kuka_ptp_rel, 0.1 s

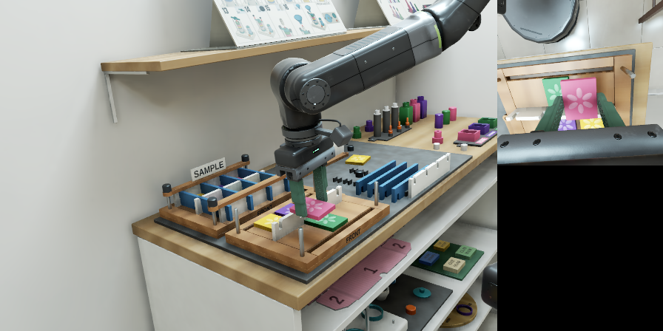R joints -75 32 76 -4 76 56, 264 462 96, 4 -10 -99, -35 93 -11, 51. Torso joints 327. Base. Camera -386 845 414, 88 -36 -30, -40 -91 -9

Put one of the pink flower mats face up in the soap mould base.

PTP_REL {A1 -0.21, A2 0.68, A3 0.38, A4 0.08, A5 -1.21, A6 -0.18}
GRIP(47.9)
